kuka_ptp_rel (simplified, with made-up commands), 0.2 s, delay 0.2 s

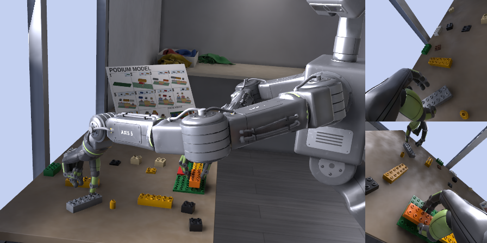R joints 71 10 -95 112 32 -85 86, 390 87 784, 0 1 -100, 95 32 1, 26, tips 15 26 124, 24 67 125, 6 68 125, -10 42 56, -22 41 51. L joints 74 59 -84 77 83 -43 2, 595 366 801, 0 -1 -100, -96 28 -1, 46, tips 14 -17 124, 23 -77 125, 6 -77 125, -10 -40 66, -21 -39 60. Torso joints 336. Base. Camera -63 1215 1293, 40 -88 -27, -90 -43 6

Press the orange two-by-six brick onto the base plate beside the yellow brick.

R: PTP_REL {A1 -0.44, A2 -0.06, A3 -0.33, A4 -0.41, A5 -0.54, A6 0.38, A7 0.04}
R: GRIP(11.5)
L: GRIP(45.0)
